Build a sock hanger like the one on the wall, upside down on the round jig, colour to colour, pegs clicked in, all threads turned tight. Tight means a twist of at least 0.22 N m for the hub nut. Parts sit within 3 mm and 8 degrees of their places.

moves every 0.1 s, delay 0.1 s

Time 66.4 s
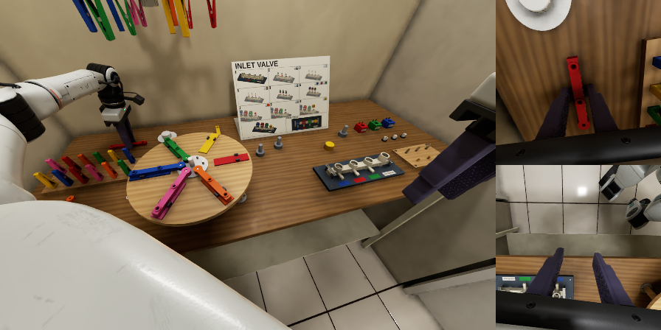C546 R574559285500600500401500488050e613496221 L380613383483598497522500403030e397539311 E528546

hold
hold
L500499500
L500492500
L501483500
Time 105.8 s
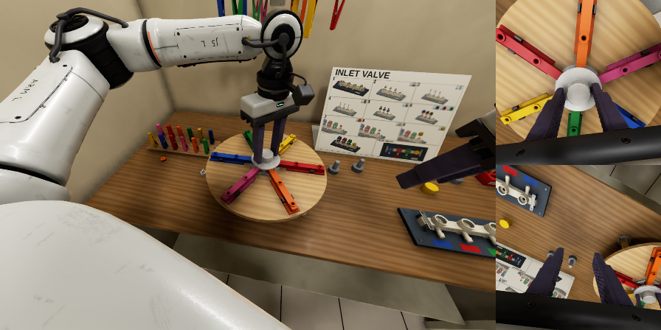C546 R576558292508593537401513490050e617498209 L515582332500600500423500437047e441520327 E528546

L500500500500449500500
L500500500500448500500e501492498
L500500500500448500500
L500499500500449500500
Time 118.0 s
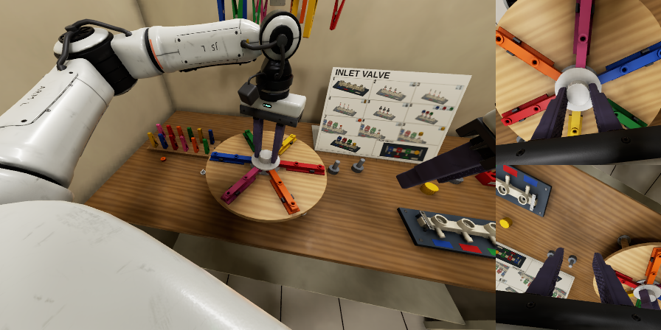C546 R576558293508593537401513490050e617498209 L515582332500600500414500551038e441524328 E528546

L499500500500529500500
L499500500500523500500
L499500500500515500500
hold
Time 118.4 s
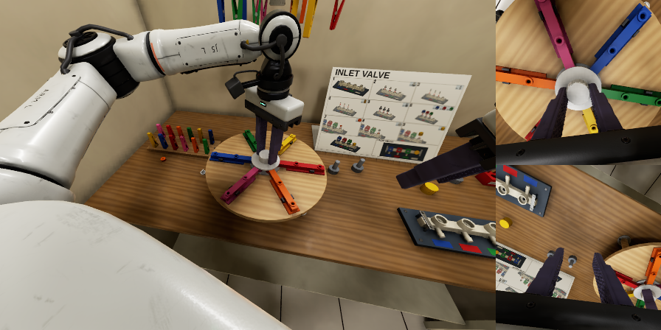C546 R576558292508593537401513490050e617498209 L515582332501600500442500581037e441525328 E528546

L499500500500503501500
L499500500500503501500
hold
hold
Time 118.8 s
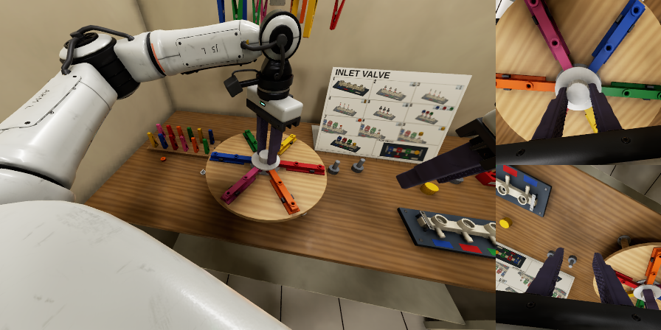C546 R576558292508593537401513490050e617498209 L515582332500600500447500585036e441525328 E528546

L499500500500502500514
hold
hold
hold
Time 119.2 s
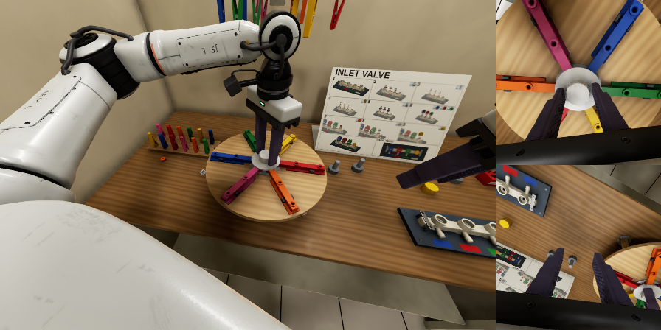C546 R576558292508593537401513490050e617498209 L515582332500600500448500586050e441525328 E528546

L500499500
hold
hold
hold
L500490500
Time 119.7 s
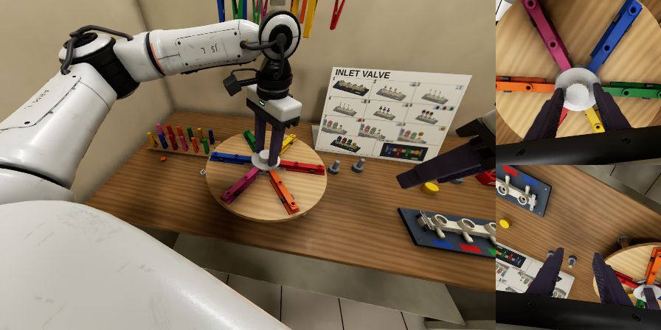C546 R576558292508593537401513490050e618498209 L515582332500600500449500586050e441525328 E528546

L499479501
L496473504501498499500
L489475510502495498500
L473489523504489495500
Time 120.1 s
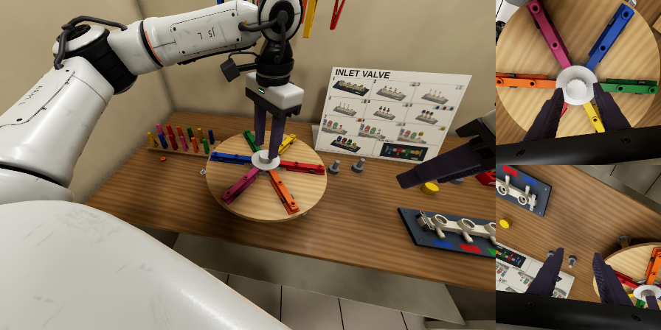C546 R576558292508593537401513490050e617498209 L514575333501600500448500585050e440522327 E528546

L459504535507483492477e444507490
L451511542508480490500
L449511545509479490500
L448512546510478492500
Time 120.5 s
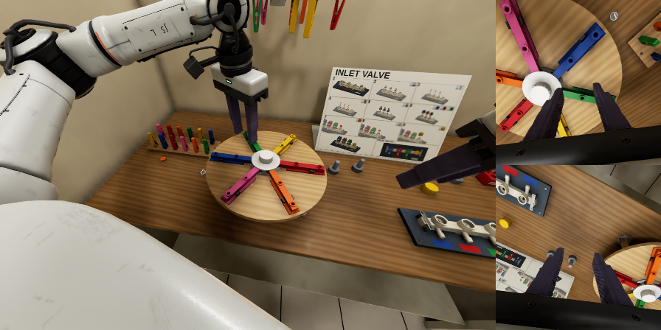C546 R576558292508593537401513490050e618498209 L498574346511599511429500571050e420525323 E528546

L447511546511478493500
L446511546512479494500
L446512546512479495500
L449515546512479496500
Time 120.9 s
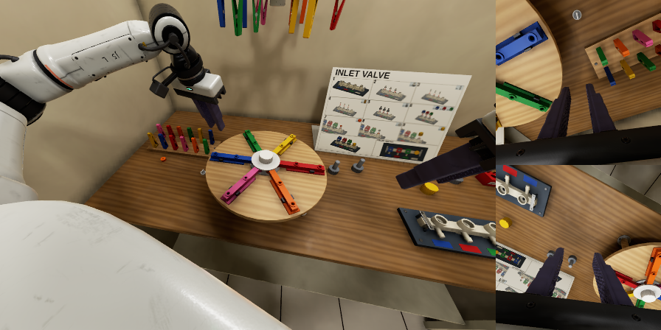C546 R576558292508593537401513490050e618498209 L475579367516594531410500544027e399533313 E528546

L454519544511482497500
L472521534508489499500
L489521521504495500500
L499513510
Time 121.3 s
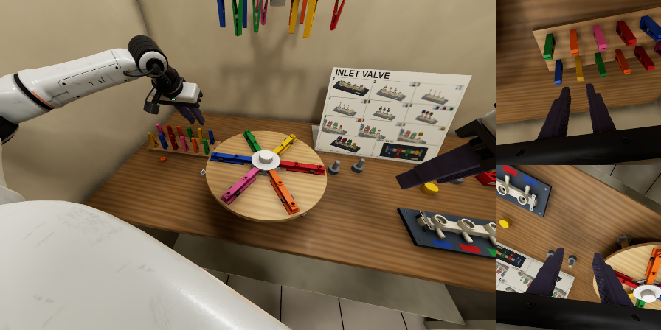C546 R576558292508593537401513490050e618498209 L456587385510587548402500520027e391537306 E528546

L501504503
L501500500500500500500
hold
L501501500
L501506499
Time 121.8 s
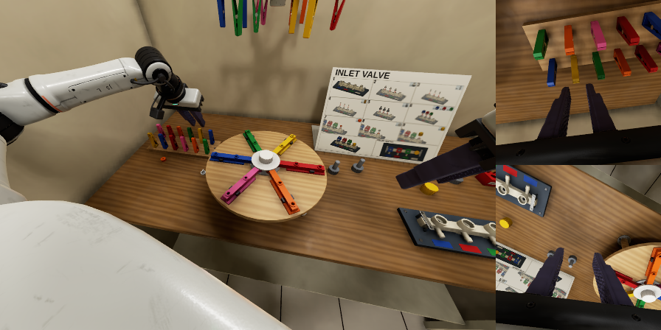C546 R576558292508593537401513490050e618498209 L455590388509587549402500518027e392538306 E528546

L501513499
L500519499
Re500500500 L500522500500501500500e499500499
L500520500
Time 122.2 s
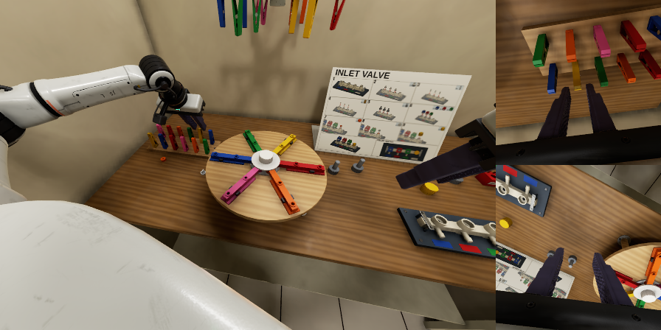C546 R576558292508593537401513490050e618498209 L455596387509587549402500518027e392539306 E528546

L500515500
L500509499
hold
hold
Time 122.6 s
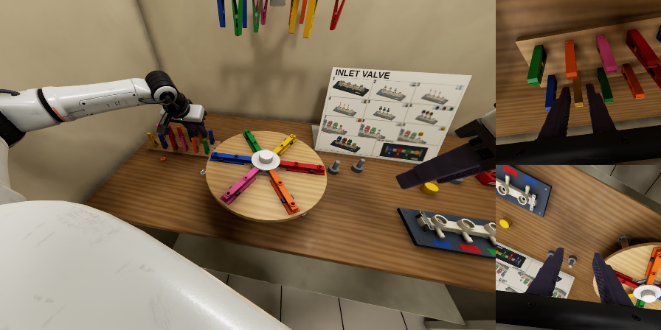C546 R576558292508593537401513490050e618498209 L455602387509587549402500519027e392539306 E528546

L500500500500500500473
hold
hold
hold
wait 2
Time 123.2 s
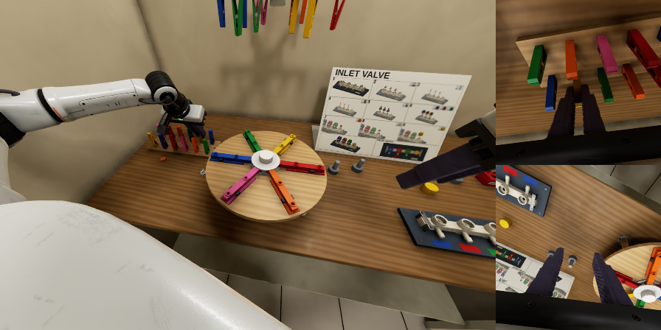C546 R576558292508593537401513490050e618498209 L455602387509587549402500519011e392539306 E528546

hold
hold
L500489500
L500475500
L500456499
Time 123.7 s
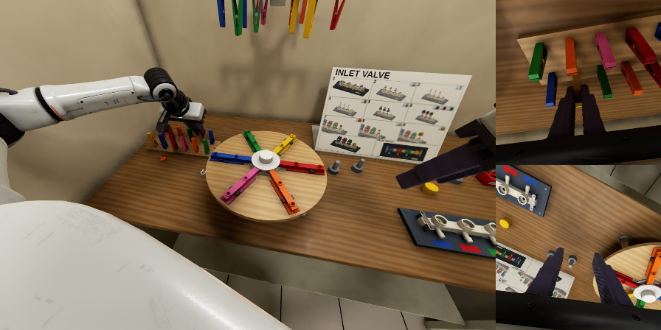C546 R576558292508593537401513490050e618498209 L455599387509587549402500519011e392539306 E528546

L504443498500501500500
L517441494500503500500
L532449490500506500500
L548467485500509500500e523483518
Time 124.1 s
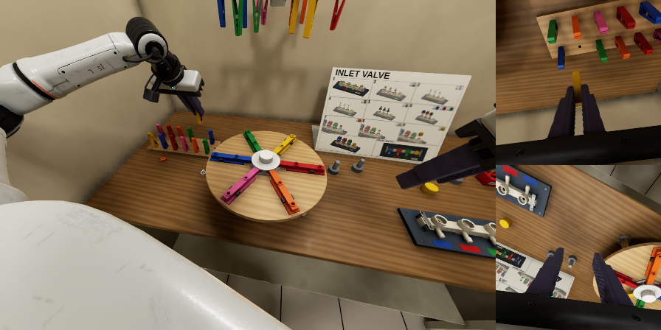C546 R576558293508593537401513490050e618498209 L461575385511586549403500523011e393535308 E528546

L560484481500510500500e527486520
L564493479500511500500e533490522
L565498479499512500500e535492521
L565499479500512500500e537492519
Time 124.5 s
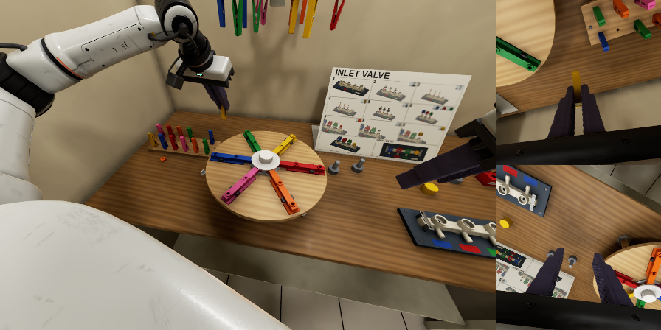C546 R576558292508593537401513490050e617498209 L487568377518587546407499538011e405529317 E528546

L565500479500511499500e538493517
L565499479500511499500e541492515
L565499479500512499500
L564500479500512500500
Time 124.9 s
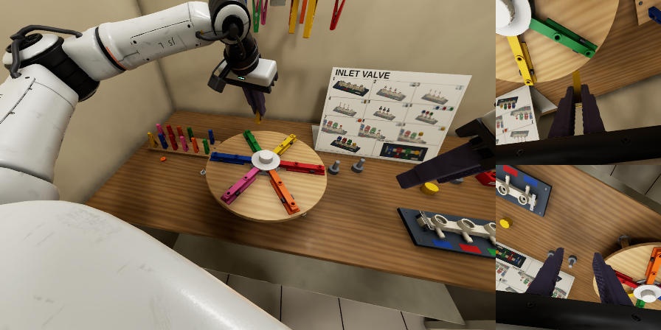C546 R576558292508593537401513490050e617498209 L516568368526587542415500553011e424525325 E528546

L560501481500511500500
L545505488500508499500
L527508496501504499500
L511507500
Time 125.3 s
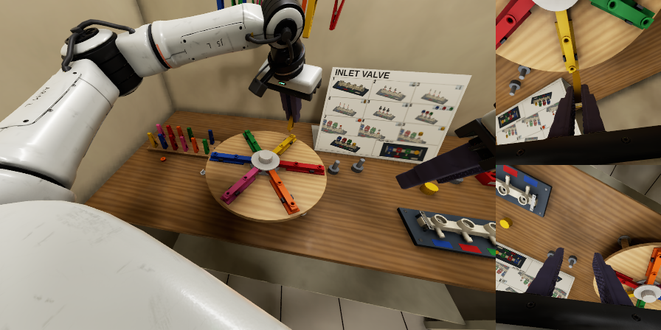C546 R576558292508593537401513490050e617498209 L538569361532587538424500564011e443524328 E528546

hold
L500500500
hold
L500500501
L500505501
